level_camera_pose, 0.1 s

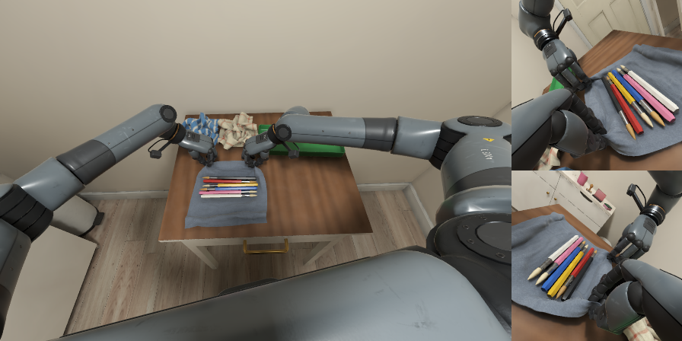R -2 595 424, -4 100 1, -100 -4 1, 0, tips 17 42 121, 24 57 124, 6 57 123, -13 54 121. L -173 595 429, 5 100 1, -100 5 -7, 0, tips 16 -39 125, 24 -53 126, 6 -52 125, -13 -48 121. Base. Head -13 56. Camera 1437, 0 83 55, 100 0 0
R500649356496600501400496501000t500500500i500500500m500500500r500500500 L457649357505600501400505493000t500500500i500500500m500500500r500500500 B500500500 E500500

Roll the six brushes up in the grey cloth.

R500647355496600505400496501000t501507497i500494498m500499499 L457647356504600505400504493000t503480492i499513495m500506497
